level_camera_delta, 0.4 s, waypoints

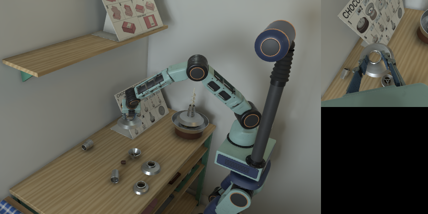R -119 905 1453, -10 79 61, 99 1 14, 48. Base. Camera 1897, 3 50 87, 100 -6 0

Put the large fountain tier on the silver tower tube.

R573383533500526499489 B500500500
